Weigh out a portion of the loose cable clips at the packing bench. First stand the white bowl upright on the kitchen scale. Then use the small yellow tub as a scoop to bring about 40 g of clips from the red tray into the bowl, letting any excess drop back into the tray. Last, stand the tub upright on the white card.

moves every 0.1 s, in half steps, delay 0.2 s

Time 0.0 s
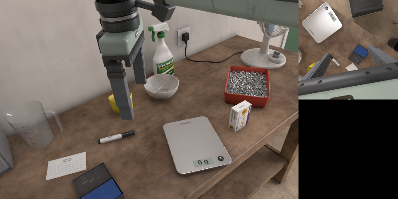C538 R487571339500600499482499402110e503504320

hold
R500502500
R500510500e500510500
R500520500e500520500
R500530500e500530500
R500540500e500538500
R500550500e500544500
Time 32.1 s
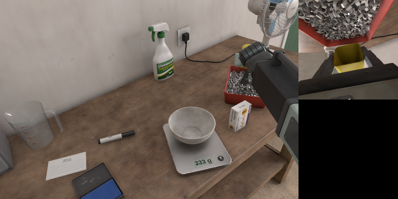C538 R593623453530555578406503534074e573585376

R491538475479500506500
R491530474483500505500
R491526475487500506500
R491524475487500506500
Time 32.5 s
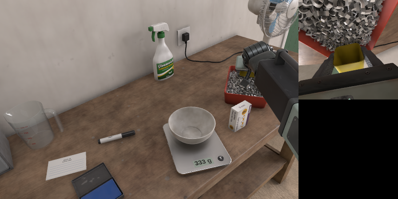C538 R592631448526568568406500535074e575585377

R492526477485500506500
R490526478485500504500
R490526478482502503500
R493526481481504497500
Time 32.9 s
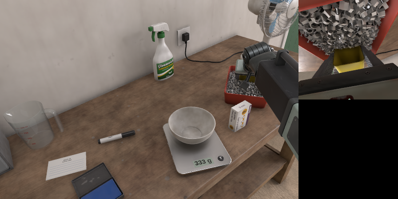C538 R590635443523574563406500535074e574585377

R496524486478506487500
R497520490470510473500
R499512490463514462500
R501500489459514457500
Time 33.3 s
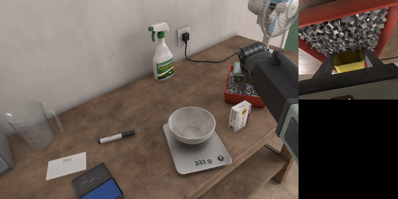C538 R589637440530578555408510537074e568585380

R504488491459512455500
R505482486455506456500
R500478485452500461500
R498474484449492464500
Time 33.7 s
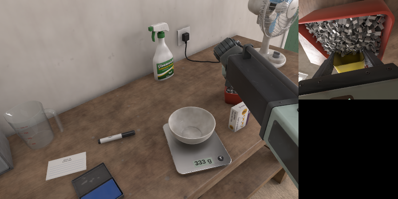C538 R589636438557576532419545538074e552585394

R496468486445486467500
R494464487447482471500
R494462491449478472500
R495464497450474476500
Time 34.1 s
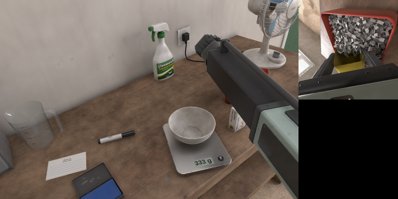C538 R588631435573567511432572510074e543586404

R497466503451470478500
R498462509454470477500
R499456511458470476500
R500456515465472476500
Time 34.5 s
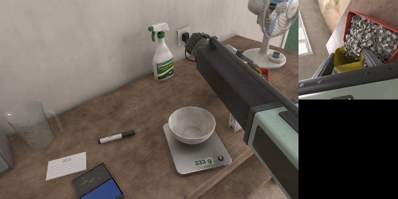C538 R587625434581558504444579475074e538585407

R500460515471476479500
R501468512481482482500
R500476508486486487500
R501486504
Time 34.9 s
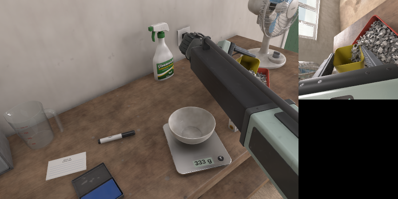C538 R587616437589545508467575443074e533585408

hold
hold
hold
hold
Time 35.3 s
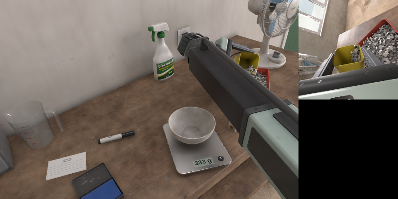C538 R587613438590542510473574438074e533585407

hold
hold
hold
hold
